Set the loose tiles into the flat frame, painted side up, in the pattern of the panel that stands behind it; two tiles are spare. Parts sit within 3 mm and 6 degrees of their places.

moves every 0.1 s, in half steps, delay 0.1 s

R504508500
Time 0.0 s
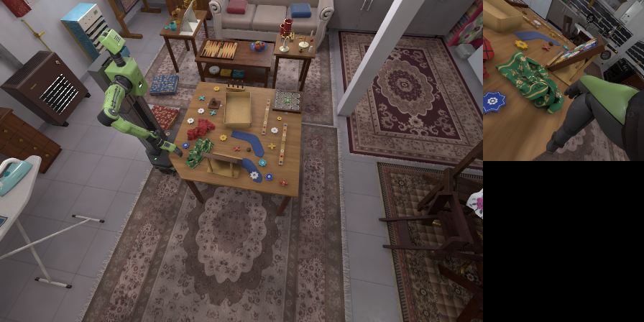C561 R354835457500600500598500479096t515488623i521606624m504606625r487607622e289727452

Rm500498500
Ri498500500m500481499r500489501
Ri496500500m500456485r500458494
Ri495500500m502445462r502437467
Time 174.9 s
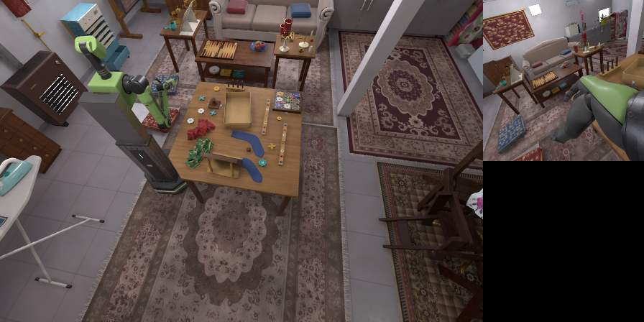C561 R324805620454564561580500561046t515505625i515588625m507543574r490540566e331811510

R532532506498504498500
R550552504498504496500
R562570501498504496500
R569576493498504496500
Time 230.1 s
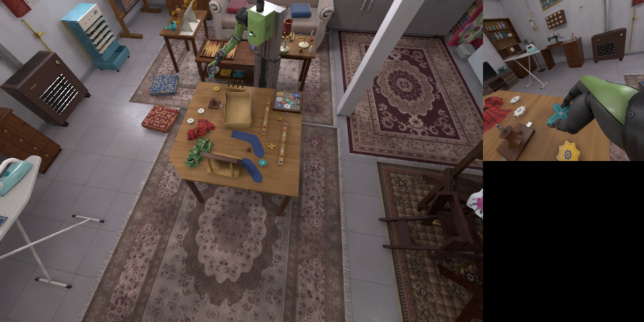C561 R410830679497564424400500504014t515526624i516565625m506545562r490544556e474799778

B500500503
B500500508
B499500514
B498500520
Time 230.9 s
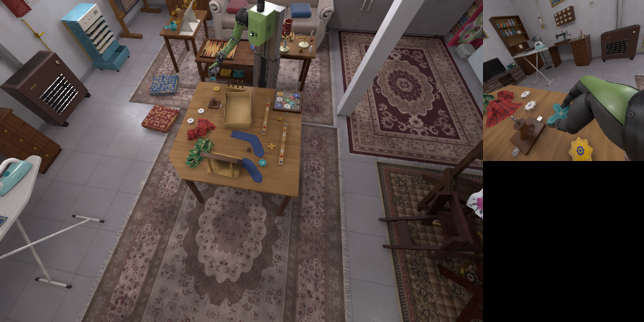C561 R415830669504564424400500495014t515526624i515565625m506545562r490544556e470799774

B497500546
B497500551
B496500555
B496500559
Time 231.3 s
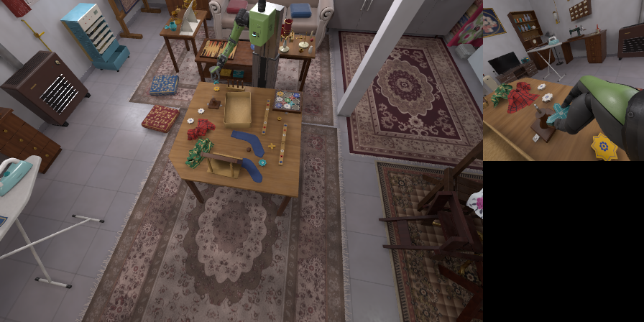C561 R426830651516564425402500479014t516526624i515565625m506545562r490544556e463799763

R502502500 B496500563
B495500567
B495500571
B495500574
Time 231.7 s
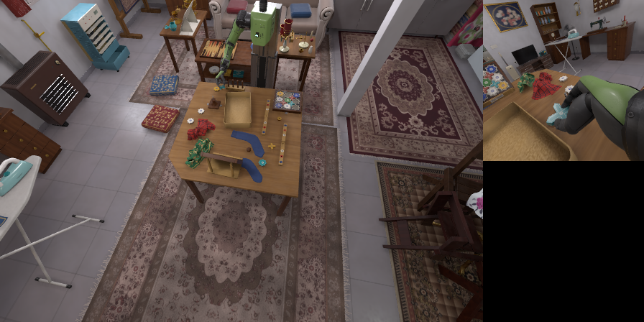C561 R443830632531564430408500460014t516526624i515565625m506545562r490544556e457799750

B495500576
B494500579
R502502500 B494500582
B494500584
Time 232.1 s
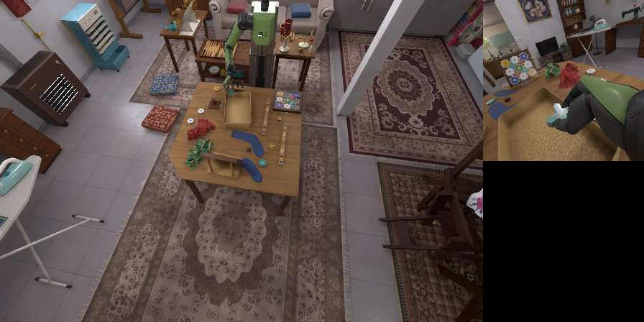C561 R467830615546564439420500440014t516526624i515565625m506545562r490544556e453799733

Rt501515496 B495500585
B494499586
B494499587
B494499588
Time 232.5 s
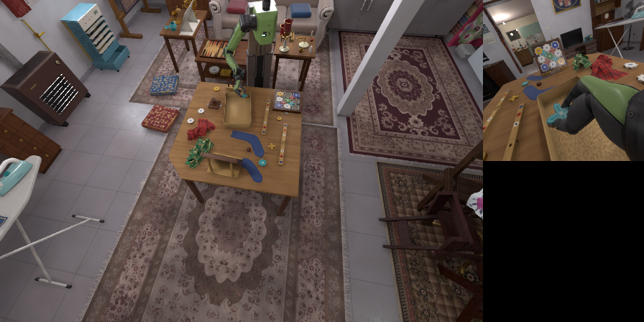C561 R497830604560564453438500421014t516526624i515565625m506545562r490544556e454800714

B494499588
B494499588
B494499587
R500502502498498500500 B494499586
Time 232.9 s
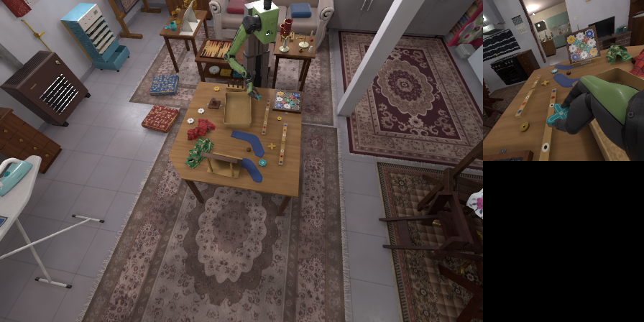C561 R525830600569564468458500409014t516526624i515565625m506545562r490544556e457800700

B494499584
B494499581
B495500579
R500502500t500515496i503484495 B495500577
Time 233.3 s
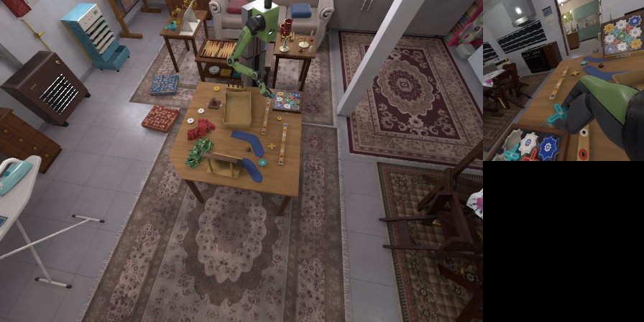C561 R560830605576564488485500401014t516526624i515565625m506545562r490544556e468799680

B495500575
B495500571
B495500568
B496500564
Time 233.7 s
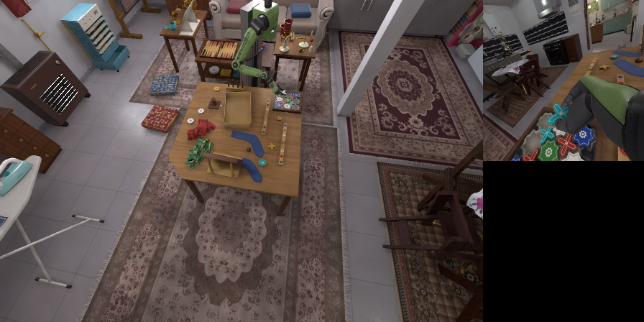C561 R585830615577564505507500400014t515526624i516565625m506545562r490544556e479799669

B496500560
B496500555
R498502500 B496500551
B497500547
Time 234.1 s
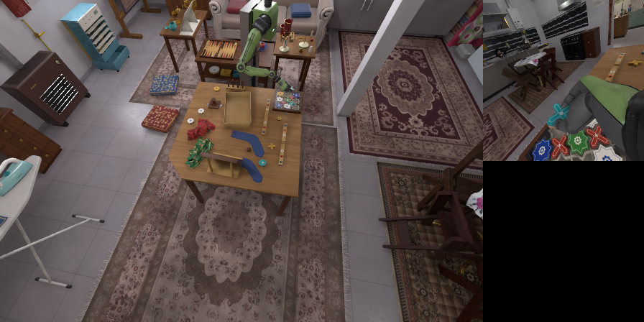C561 R601830625575564516522500402014t515526624i516565625m506545562r490544556e487799663

B497500542
B498500536
B498500531
R498502500 B498500526
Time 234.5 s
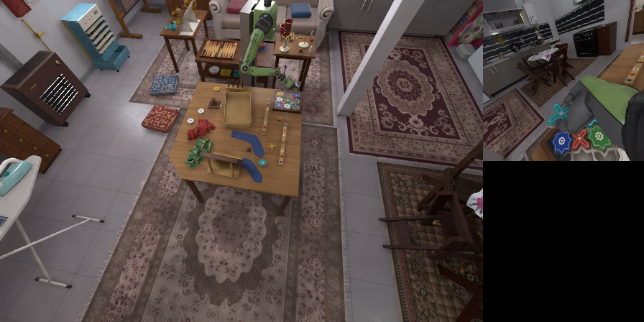C561 R613830635572564526534500406014t515526624i516565625m506545562r490544556e497799658

B498500520
B499500514
R498502500500502502500 B500500509
B500500505
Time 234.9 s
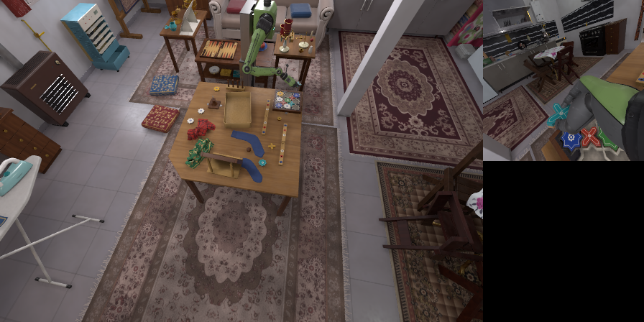C561 R617830639571565529538500408014t515526624i516565625m506545562r490544556e500799656

R500502500500500500500
hold
Rt503515496
hold
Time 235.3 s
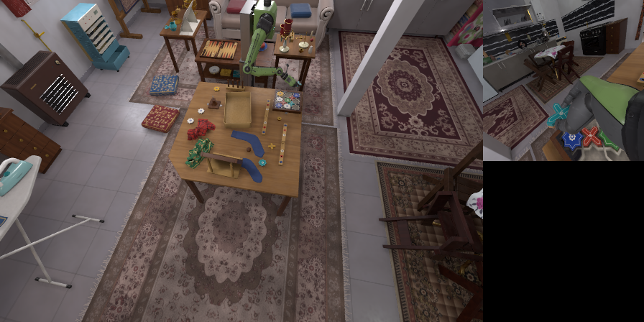C561 R617830640570565529539500408014t515526624i516565625m506545562r490544556e500799656

hold
R500508500
R500520502e498516496
R500536502e498534494
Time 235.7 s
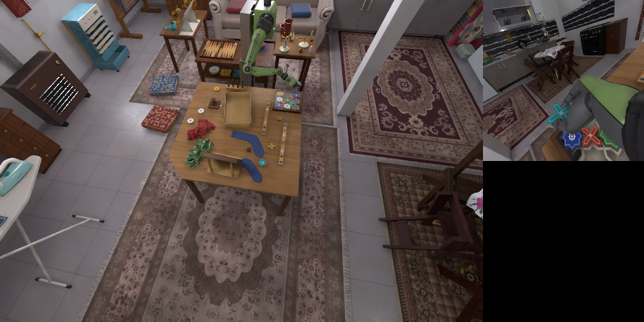C561 R617832640570565529539500408014t516526624i516565625m506545562r490544556e500800656

R500544500e498542494
R500542500e498538494
R500532500e498528494
R498516502t500513497i501487496e498512494
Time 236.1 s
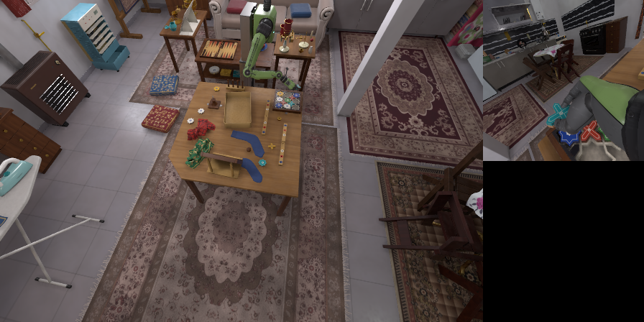C561 R617840640571565529538500408014t516526624i516565625m506545562r490544556e500809656

Rt500508499i500492498
Rt500506499i500494498
Ri501494499
Rm500499501
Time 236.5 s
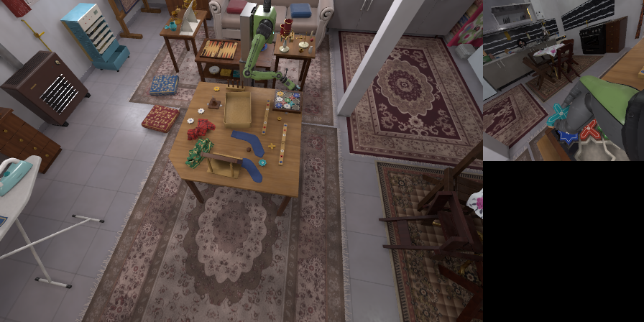C561 R617841640570565529539500408015t515525624i515565625m506545562r490544556e500809656

R498504500
R482512497498496502500
R461520491498492504500
R437526485497488508500
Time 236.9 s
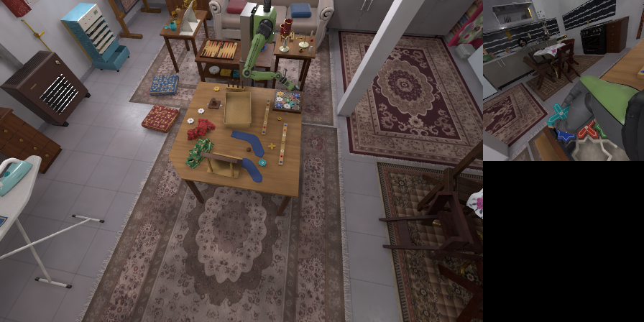C561 R613843639569566531541500409015t515525624i515566625m506544563r490544556e496806653

R423530482499484512500
R417536480501482514500
R421540480503480514500
R441542485501484508500
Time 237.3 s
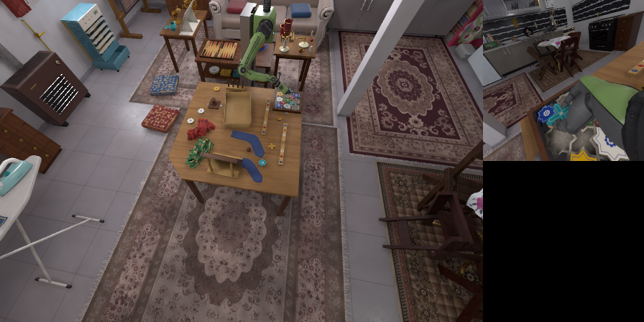C561 R598849635559571538551503414015t515525624i515566625m506544563r490544556e488793642

R463544491498490504500
R480540496496494500500
R492530499496498498500
R500518500
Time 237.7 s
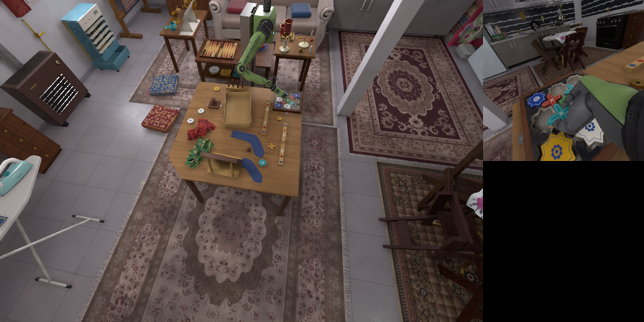C561 R589857634555573541557503418015t515525624i515566625m506544563r490544556e485788640

hold
hold
R504504500
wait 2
R504516500498502500500
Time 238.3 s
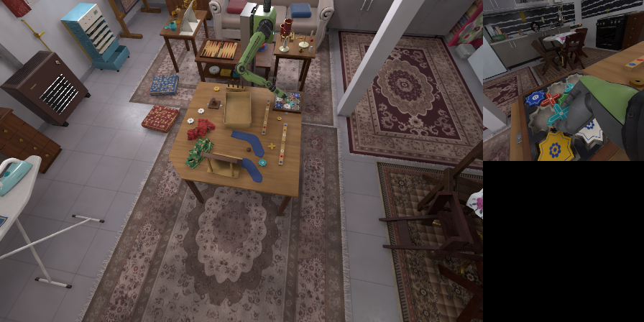C561 R589858634555573540557503418015t515525624i515566625m506544563r490544556e485789641

R504524500
R504524502498502498500
R502518500
R504512500
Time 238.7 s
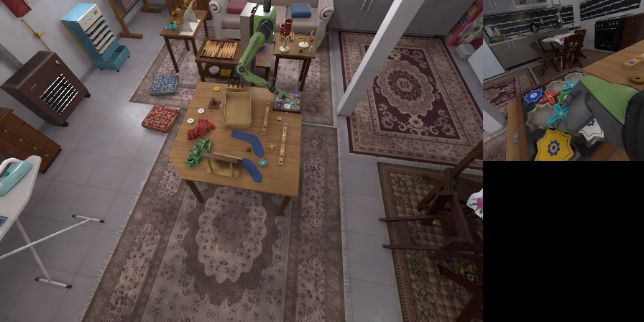C561 R589861634557573539556501417015t515525624i515566625m506544563r490544556e485793645

hold
hold
Rt499507499i501492498r500499501
Rt500505499i501494498
R502504500t500502500i500498500r499500500
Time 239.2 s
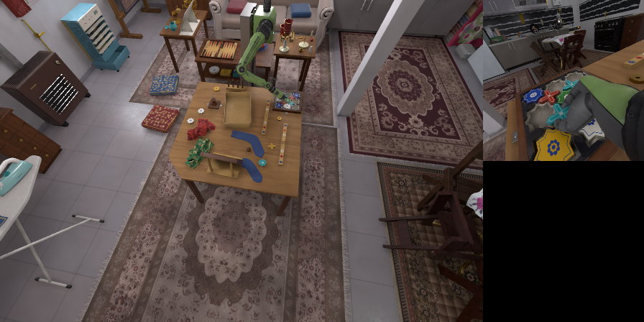C561 R590861634557573538555500417014t516526624i515566625m506544563r490543557e485793646

Rt500499500i500501500r500501499
Rt500498500i500502500
R504502498t500496500i500504500
R504496498t500495500i500505500
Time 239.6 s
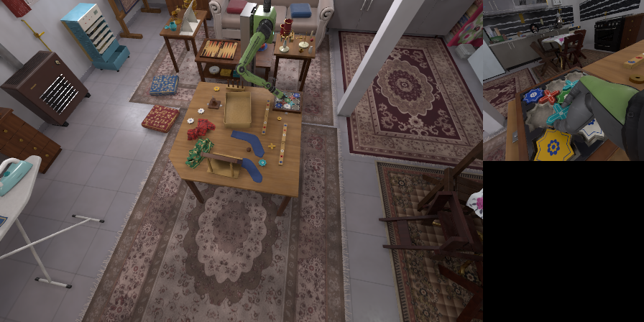C561 R589861634557573538555501417018t516524624i515568625m506544563r490544556e485793645

R506486498502500502500t499495500i500507500m500499505r500498504
R516466497504502502500t499498500i500504500m500499507r500499505
R530446496506506502500m500499507r500499505
R546432496506510502500m500500506r500499505
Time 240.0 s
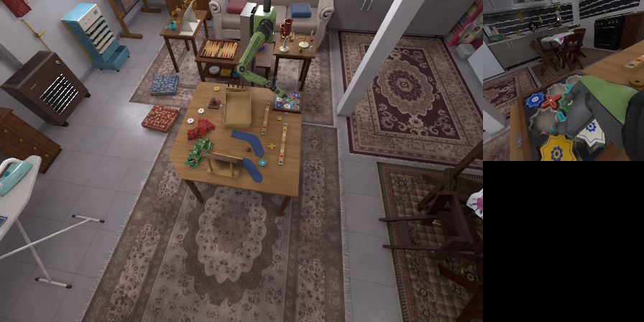C561 R591855633556573540555503416024t515520624i515574625m506543569r490542560e485790641

R557426494504516498500r500499505
R563426493500518494500r500498504
R563426493499520492500m500500501
R561426493499520490500
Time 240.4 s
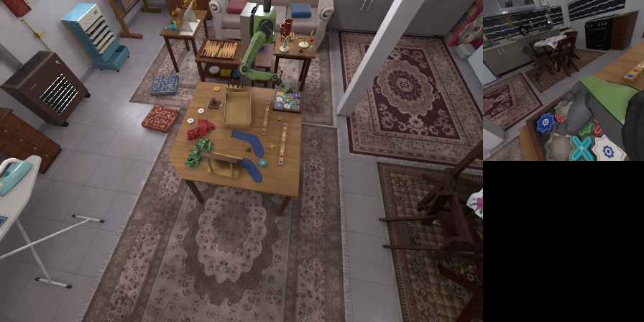C561 R605837631563571533543504410024t515520624i515574625m506543573r490540566e492787633

R561428493499520488500
R553440494499518488500
R542452497499514490500
R524472498500508494500
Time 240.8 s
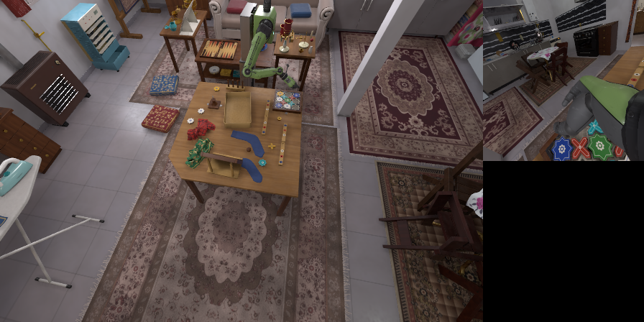C561 R616823630572565523531500405024t515520624i515574625m506543574r490540566e500795635

hold
hold
hold
R500504502500500500500 B499500498
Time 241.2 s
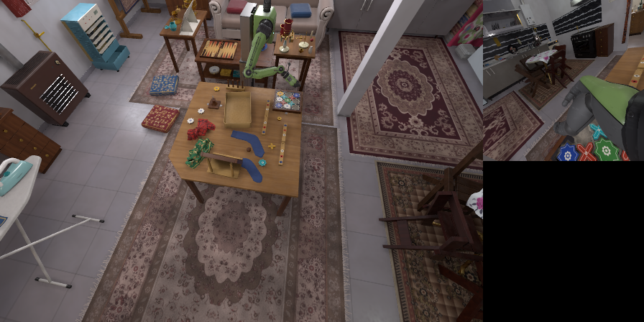C561 R617822629573564523530500404024t515520624i515574625m506543574r490540566e501796635

B496500493
B492500484
B488500474
R494502500 B484501465
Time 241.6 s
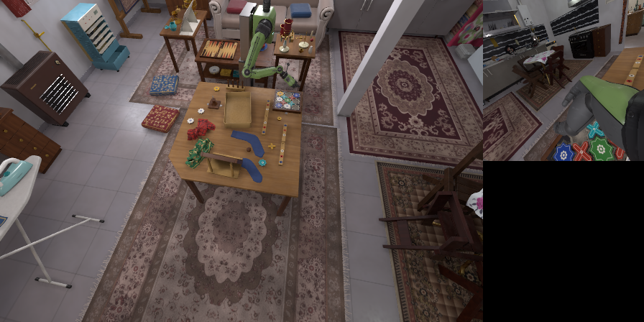C561 R610822627574564520525500403024t515520624i515574625m506543574r490540566e494796638

B480501458
B477501452
B474501445
B471502438
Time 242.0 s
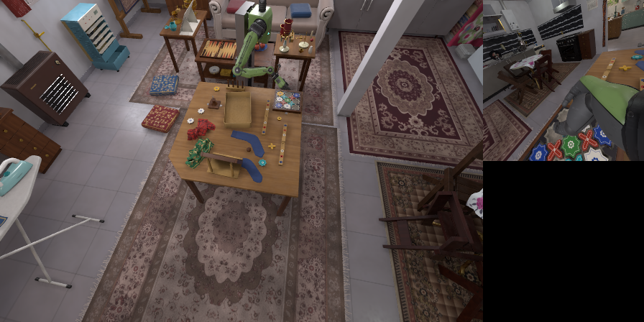C561 R585822619576564509512500401024t515520624i515574625m506543574r490540566e471795647

R498500502 B468502432
R496500502 B466502429
B464503425
B463503421
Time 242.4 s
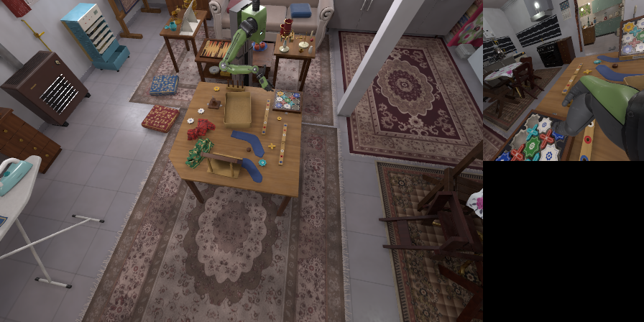C561 R545822616576564493490500400024t515520624i515574625m506543574r490540566e440795666

B462503419
B461503419
B460503417
B461503418
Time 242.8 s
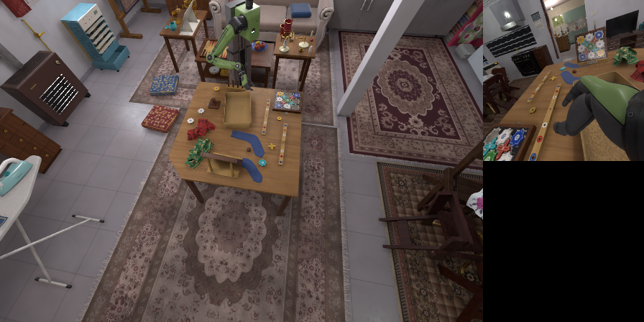C561 R500822622572564474466500406024t515520624i515574625m506543574r490540566e410795697

B462503419
B463503422
B464503425
B466503429
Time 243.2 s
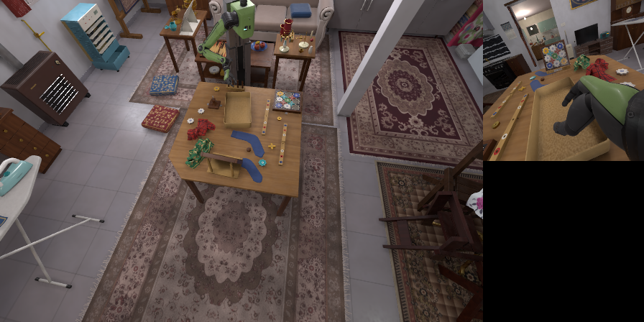C561 R463822637565564460447500415024t515520624i515574625m506543574r490540566e394795724

B469503434
B471502440
B474502447
R502504500 B477502454
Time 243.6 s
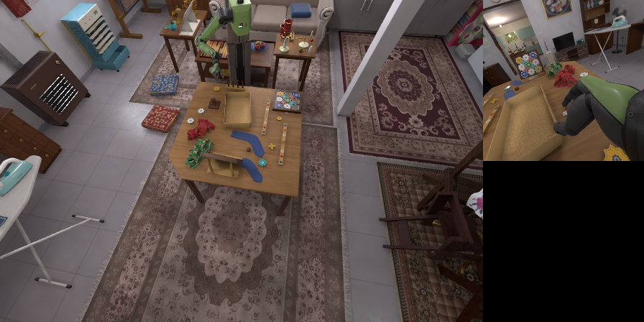C561 R431821659555564446430500429024t515520624i515574625m506543574r490540566e380795764

B481502460
B485501468
R504504498 B489501476
B493501484
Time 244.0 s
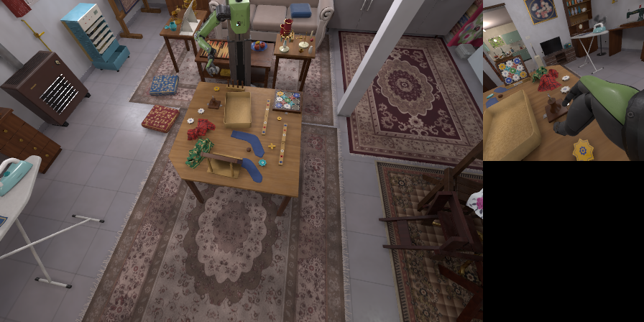C561 R417821672549564441423500436024t515520624i515574625m506543574r490540566e378795781

B497501491
hold
hold
R498522506502498500500t500493500i500507500 B500500500
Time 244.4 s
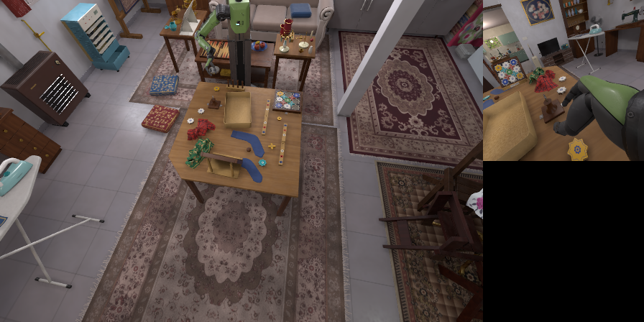C561 R416822673548564441422500437024t515520624i515574625m506543574r490540566e378796783

R493544513504496502500t500485500i500515500
R486564521506494502500t500477500i500522500
R482578525508492503500i500517500
R480588527508492503500
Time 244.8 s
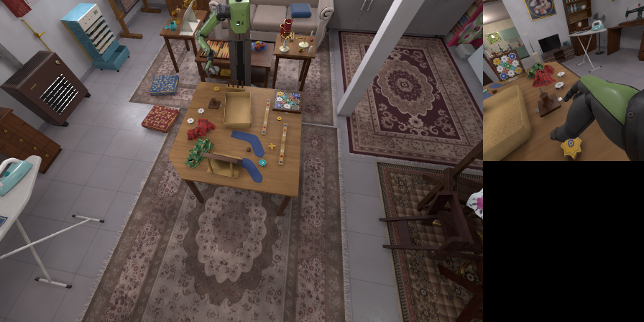C561 R414834677550567446425502433055t515499625i515595626m506543574r490540566e380796787

R480590525506492504500
R484586521504494504500
R491576513502496504500
R500560504500498504500
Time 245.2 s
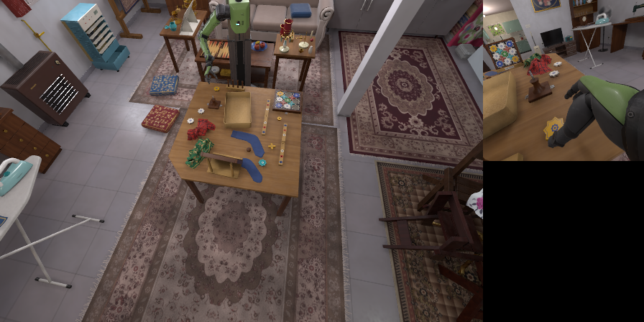C561 R410852681550570450428501430060t515496624i515598626m506543574r490540566e386801792

R504542498500498504500
R504522498
hold
hold
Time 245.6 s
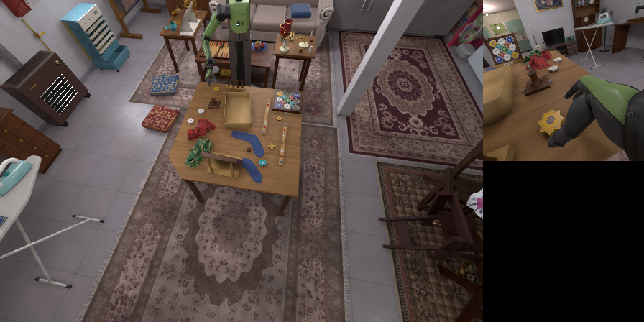C561 R411857681550571450429500430060t515496624i515598626m506543574r490540566e391805792

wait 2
R513514485500502500500t500505500i500496500
R526524470500504500500
R533532466500504500500t500505500i500496500
R528536470t500505500i500496500
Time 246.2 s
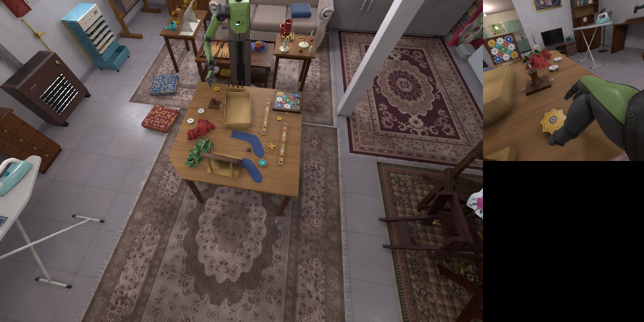C561 R413859678549571449428500431054t515499624i515594626m506543574r490540566e396809790

R517536481t500505500i500496500
R509530493t500505500i500496500
R502518500t500505500i500496500
R500510500t500505500i500496500
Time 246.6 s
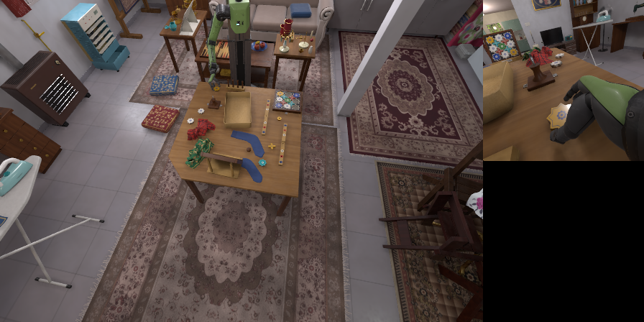C561 R418867674548571449427500431046t515506624i515589626m506543574r490540566e405815786

Rt500504500i500496500
Rt500504500i500496500
Rt500504500i500496500
Rt500504500i500496500
Ri500495500
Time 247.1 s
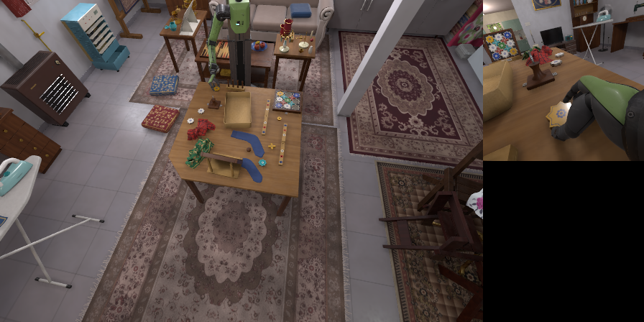C561 R418867674548571449427500431036t515512624i515583626m506543574r490540566e405815786

Rt500503500i500495500
Rt500502500i500497500
Rt501509499i501492499m500500498r500501498
Rt501516498i501485498m500500497r500500497
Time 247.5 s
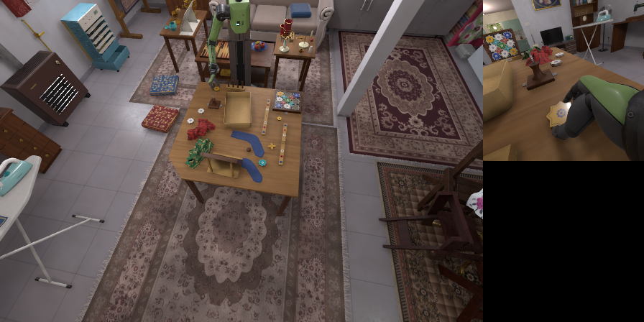C561 R418867674548571449427500431034t515513624i515580626m506543573r490540565e405815786

Rt501517498i501484498m500500497r500500497
R502500500t501519497i501482497m500500497r500500497
R502492500m500500497r500500497
R500480500i502482497m500500497r500500497
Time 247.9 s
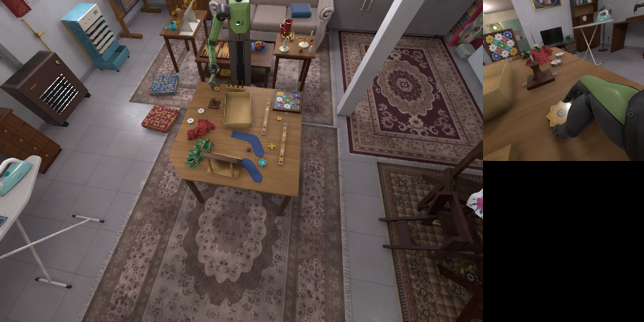C561 R418866674548571449427500431032t514515624i515580625m506543569r490540561e405815786

R498460500500502498500m500500497r500500497
R498440500498502498500
R498424500496502496500m500500497r500501498
R498414500494502496500
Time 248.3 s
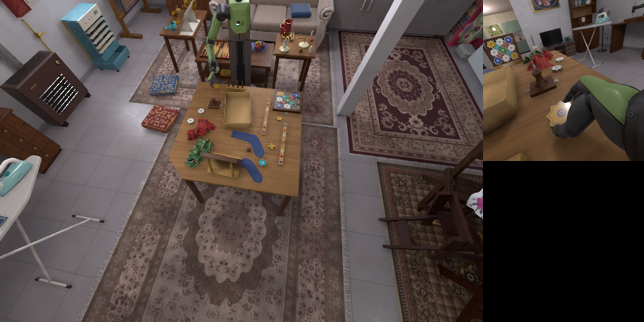C561 R417856673548570447426500432032t514515624i515580625m506543566r490540558e401813787

R496408500494502496500
R496410498494502496500m500501498r500501499
R496424498494502496500
R498440498494502496500
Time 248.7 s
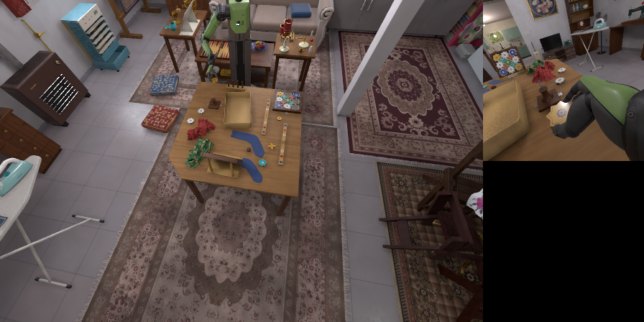C561 R416835673550566444425500434032t514515624i515580625m506544563r490542557e386803787

R500466500m500501499r499501499
hold
hold
hold
B501500502
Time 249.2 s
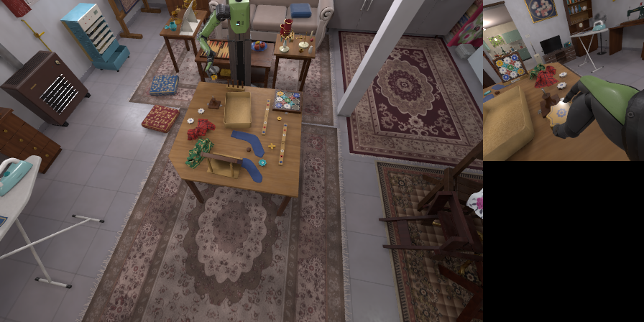C561 R416830673551564443425500434032t514515624i515580625m506545562r489543556e383800786

B503500508
B507500516
B511500525
R502504498 B515500533
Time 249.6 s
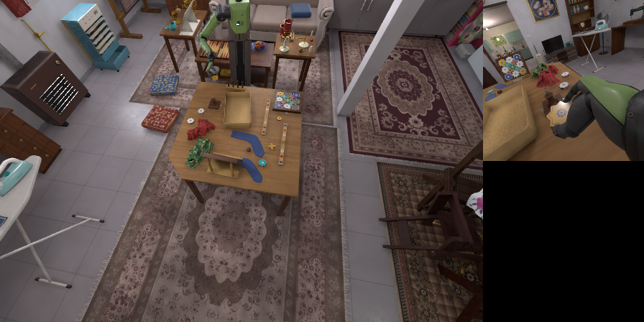C561 R420830669552564444427500432032t514515624i515580625m506545562r489543556e383800779

B518501540
B522501547
R502502500 B525501554
B527501559
